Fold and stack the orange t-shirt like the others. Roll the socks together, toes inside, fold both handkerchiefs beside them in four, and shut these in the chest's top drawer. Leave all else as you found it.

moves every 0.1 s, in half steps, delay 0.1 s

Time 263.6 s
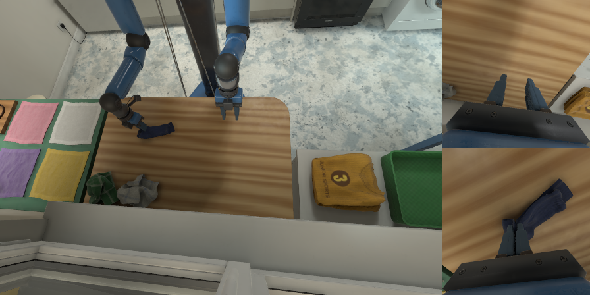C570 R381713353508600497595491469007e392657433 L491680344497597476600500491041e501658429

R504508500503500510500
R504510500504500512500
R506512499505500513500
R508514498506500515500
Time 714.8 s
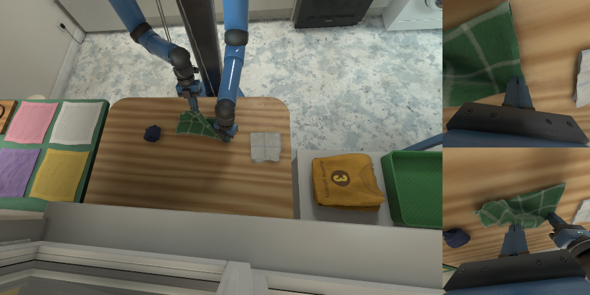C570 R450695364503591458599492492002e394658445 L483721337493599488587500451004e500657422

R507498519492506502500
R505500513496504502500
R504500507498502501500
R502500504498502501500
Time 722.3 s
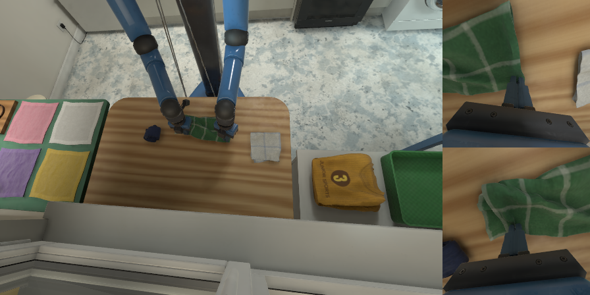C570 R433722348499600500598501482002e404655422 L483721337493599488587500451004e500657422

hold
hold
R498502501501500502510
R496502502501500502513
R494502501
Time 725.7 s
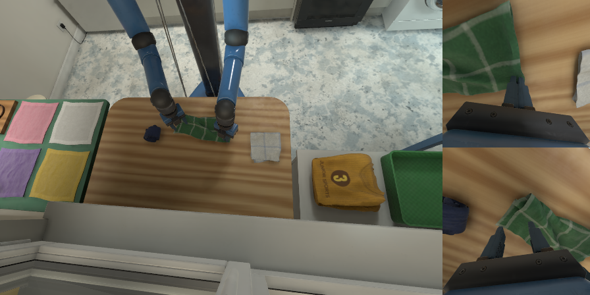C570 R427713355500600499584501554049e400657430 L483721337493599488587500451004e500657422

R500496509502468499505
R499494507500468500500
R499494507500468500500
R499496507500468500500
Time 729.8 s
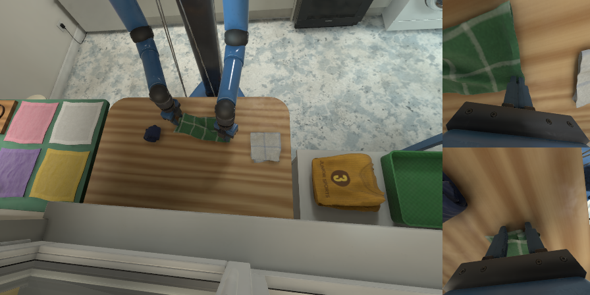C570 R421722366500600500534500594037e395658442 L483721337493599488587500451004e500657422

R499502512500490500532
R498502510500492500500
R499504507500492500510
hold
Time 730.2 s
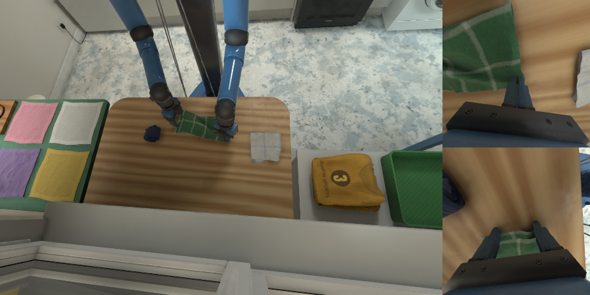C570 R421722368500600500527500596071e395658443 L483721337493599488587500451004e500657422

R498502505501496502500
hold
hold
R501504502500500500500
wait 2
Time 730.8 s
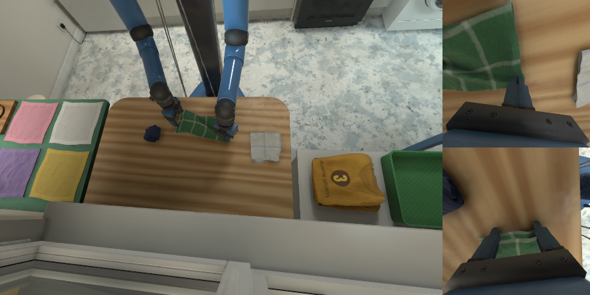C570 R421722368500600500525500597071e395658444 L483721337493599488587500451004e500657422

R498502501
hold
R498498501 L501498502500498500500
R496492502 L501492502500498500505
R496482500500502500500 L500484500499496498500
R496476500500504500500 L498478501499496498506
R493474499500504500500 L496476505500494500500
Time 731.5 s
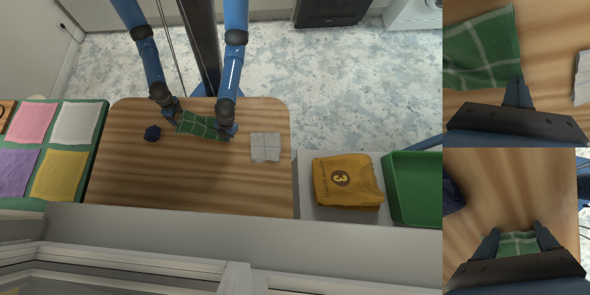C570 R420720369500600500526500597071e395658444 L483720337494599488588500452008e500657423

R489474497500506500503 L492476506501494502504
R484474490497516499500 L485480510500494500500
R477476487496528497504 L478484514500492500505
R472480485495534496500 L473488518502492499500
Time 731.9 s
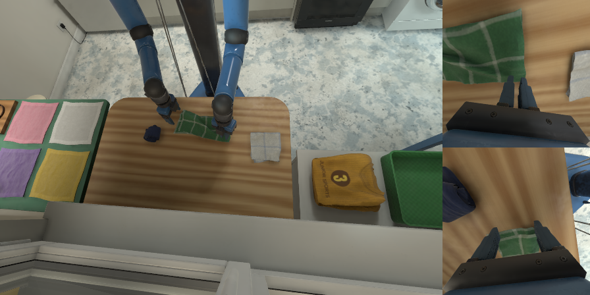C570 R418714368500600499532501595074e394658445 L481715338494599488590500456014e500657424

R469482482495534496500 L471488517502492499504
R468484481495532496500 L469488518502492499500
R469484480495532496504 L469490518503492501504
R469482480496534497500 L469492518503492501500
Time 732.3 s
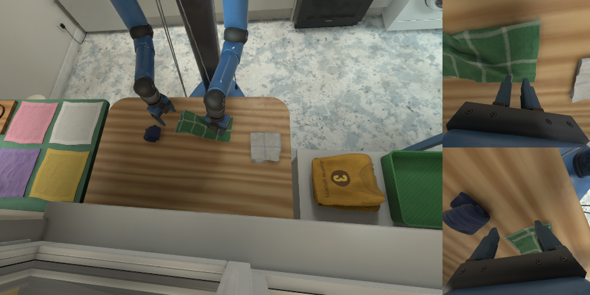C570 R411710364503600495555502583075e394658445 L475712342496599488592500462023e499657426

R469482480496534497500 L469490518502492499504
R468482481495532496500 L470490520502492499500
R468484481495532496504 L468490521502492499505
R468484481495532496500 L467490519502492499500
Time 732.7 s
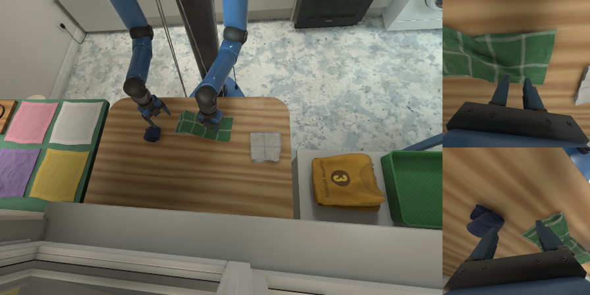C570 R404706360505600491574502567079e395658444 L468710346497599490595500468031e499657427

R468482481495532496500 L469490518503492501504
R469482482496534497500 L471490517503492501500
R470484482496532497504 L472490516502492499503
R474486484496528497500 L474492515500494500500
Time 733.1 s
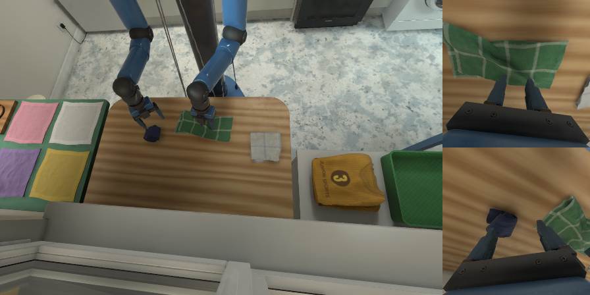C570 R397703356505599487589501546083e395658442 L461708350498600491596500474040e498657427

R477488487496524497500 L478492514501494502500
R481490489496518497500 L483494511
R487492493497510499500 L488496508502498499500
R494496496500504500500 L493498504
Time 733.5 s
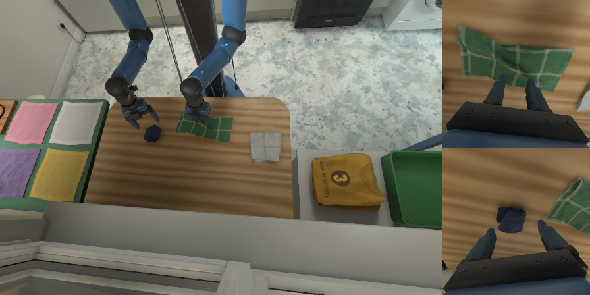C570 R392700352505598483596500529087e394658440 L456706353498600491598500478043e497657427

hold
L500500500
hold
hold
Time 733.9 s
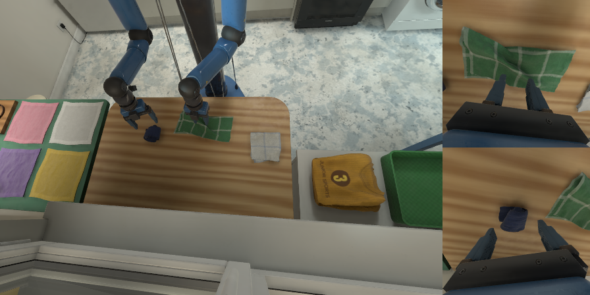C570 R391700352505599483596500527087e394658440 L455706354499600492598500478043e497657427

L500500500500496500500
L498502501500492500504
L498504501500486500500
L498506501501480502506
L496506502501474502500
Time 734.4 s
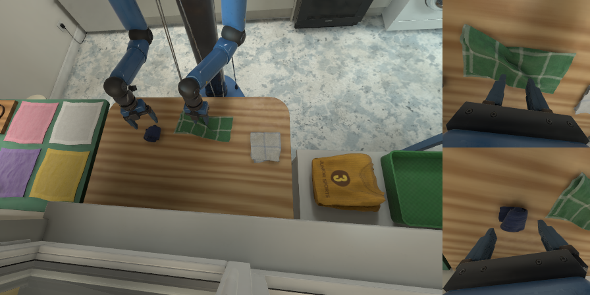C570 R391700352505598483596500527087e394658440 L455707354499600492599500484048e497657427

L496508502500468500503
L497508504502466499500
L497508504503468501503
L496508502501468502500
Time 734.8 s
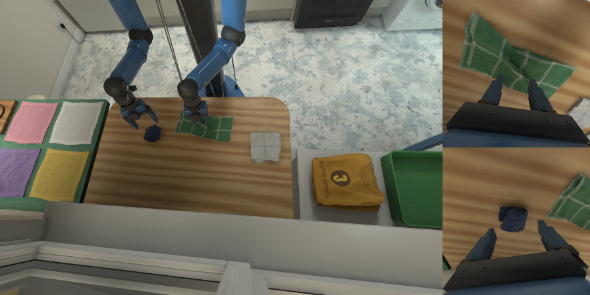C570 R391700352505598483596500527087e394658440 L454708355500600493600500507052e496657426

L496508502501468502503
L496508502502468499500
L496508502502468499500
L497508504501466502500
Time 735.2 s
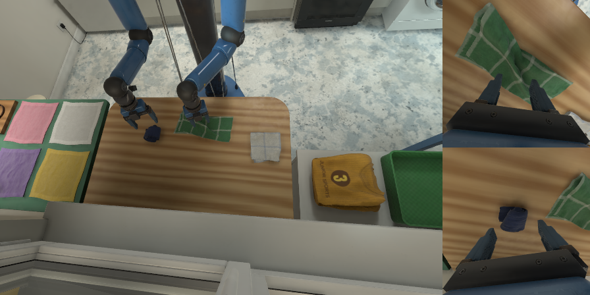C570 R391700352505598483596500527087e394658440 L454710355501600494595500531058e496657426

L497510504501466502505
L497510504503468501500
L495508503503468501503
L495508503502468499500
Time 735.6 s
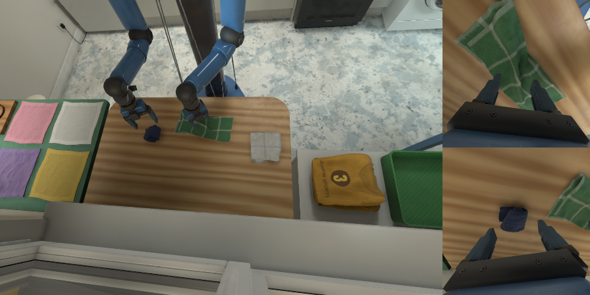C570 R391700352505598483596500527087e394658440 L453712355502600496584501554063e495657425

L496508502500468500500
L496508502501470502500
L497512504501472502500
L498516501501480502500
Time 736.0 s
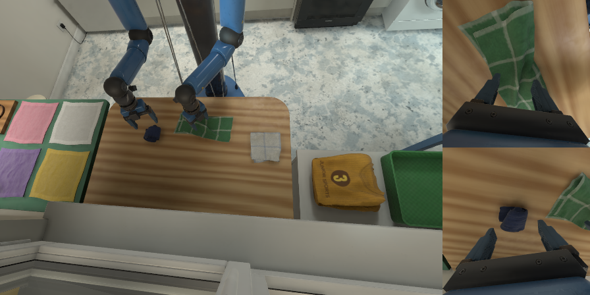C570 R391700352505598483596500527087e394658440 L452714356503600497568500573066e495657424

L500518500501488502503
L500520500502490504500
L500520500502490504500
L500518500503492501500
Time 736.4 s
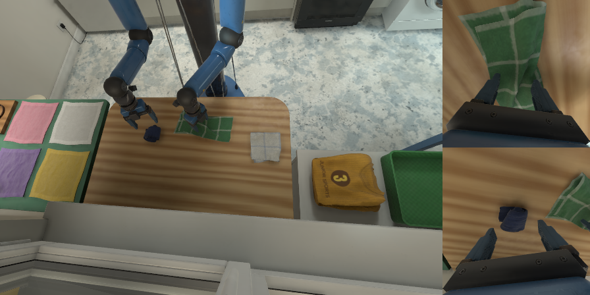C570 R391700352505598483596500527087e394658440 L452718356501600499559500581067e495657424

L500516500501492502500
L500510500
L501506502500498500500
L500504500500498500497
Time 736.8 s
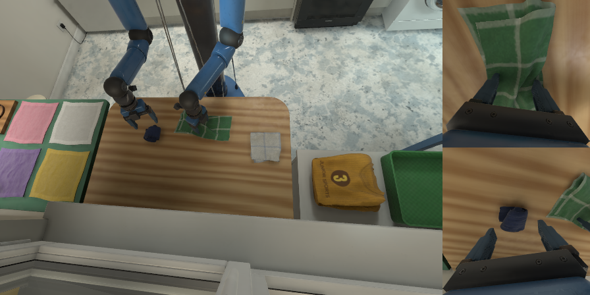C570 R391700352505598483596500527087e394658440 L452722356500600500554500584069e495657424

hold
hold
L501504502500500500509
L501504502500500500490
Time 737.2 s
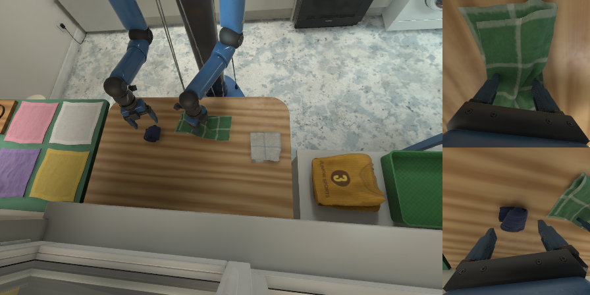C570 R391700352505598483596500527087e394658440 L452722356500600500553500585069e494657423

hold
hold
hold
L500502500500502500507
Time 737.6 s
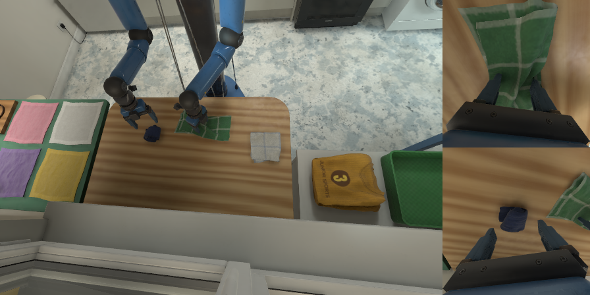C570 R391700352505598483596500527087e394658440 L452722356500600500553500585059e495657424

hold
hold
hold
hold
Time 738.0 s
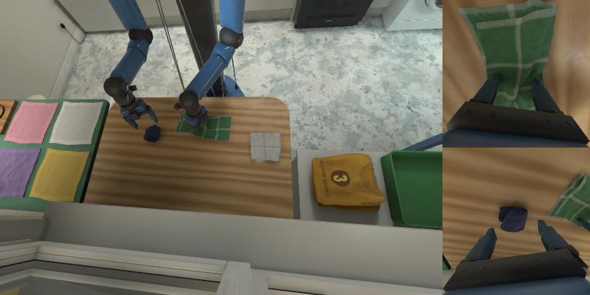C570 R391700352505598483596500527087e394658440 L452722356500600500554500584069e495657424

hold
L501504502502500499505
hold
hold
L501504502500500500500
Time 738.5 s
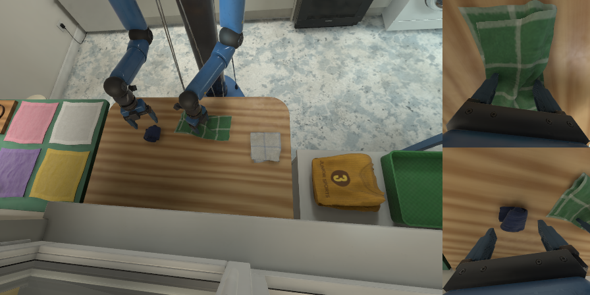C570 R391700352505598483596500527087e394658440 L452722356500600500554500584074e494657423

L501504502500500500515
hold
hold
hold
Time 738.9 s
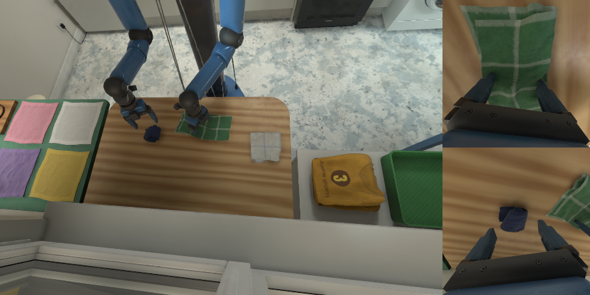C570 R391700352505598483596500527087e394658440 L452722356500600500554500584088e495657424

L501502502500500500506
hold
hold
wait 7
L501498502502502499500
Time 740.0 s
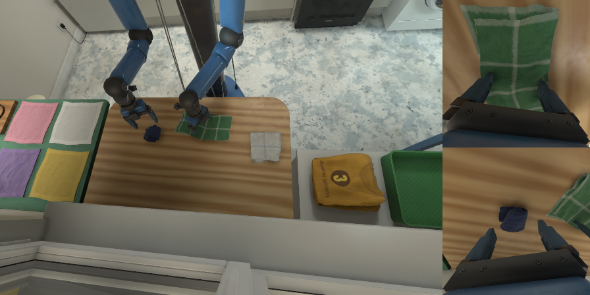C570 R391700352505598483596500527087e394658440 L452722356500600499553500585094e495657424

L501494502502504499497
L500486500500508500500
L500482500500512500500
L500480500500514500500
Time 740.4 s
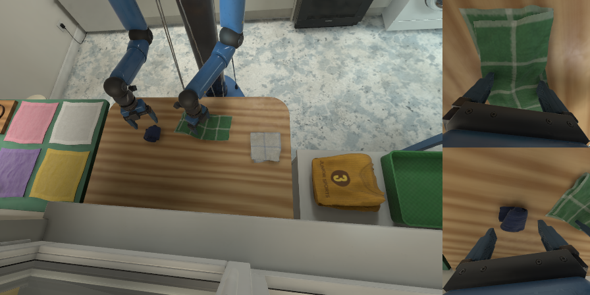C570 R391700352505599483596500527087e394658440 L452720356500600500557500582091e495657424

L500478500500516500496
L503482501500522500500
L503486501498530501494
L503488501498532501500
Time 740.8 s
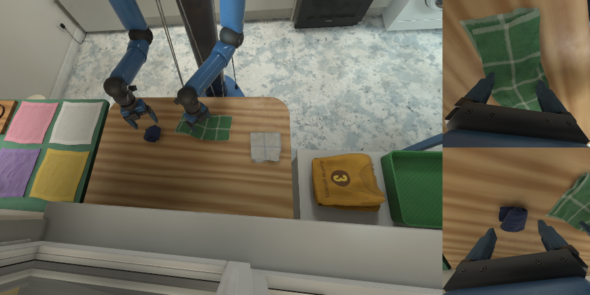C570 R391700352505598483596500527087e394658440 L452716357500600500569500572081e495657424

L503490501499532498495
L503494501499532498500
L503492501497532499495
L503492501498532501500
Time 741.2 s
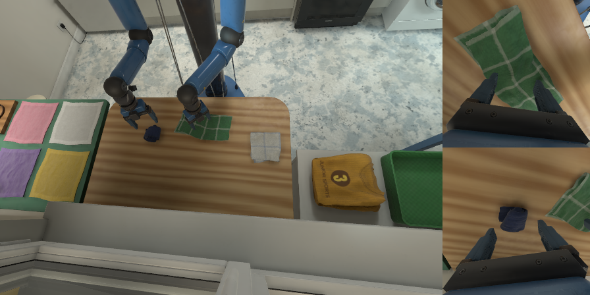C570 R391700352505598483596500527087e394658440 L453714357500600498585500553071e495657425

L503492501500532500494
L503492501499532498500
L503492501497532499495
L504492503497532499500
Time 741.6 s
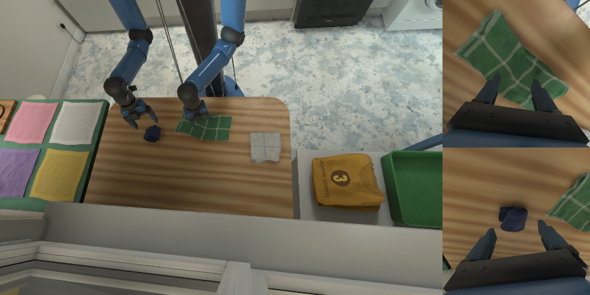C570 R391700352505598483596500527087e394658440 L453712357500600497595501531060e496657426

L503492501499530498494
L503492501500530500500
L503492501498532501495
L503494501497532499500
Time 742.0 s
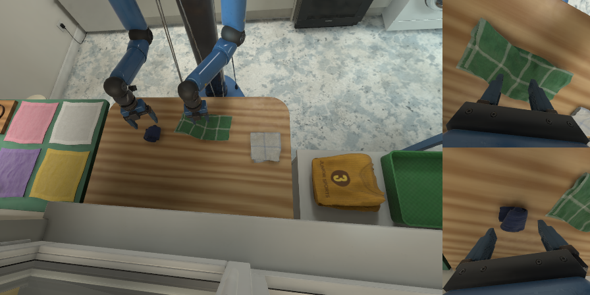C570 R391700352505598483596500527087e394658440 L454710357500600496600501507049e497657426

L503494501499532498496
L503494501500528500500
L501494502500522500500
L501496502500516500500
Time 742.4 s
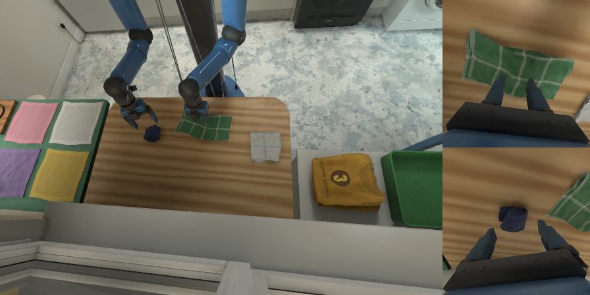C570 R391700352505598483596500527087e394658440 L454709357499600495599500485045e497657427

L502496499500510500500
hold
hold
hold
L500504500
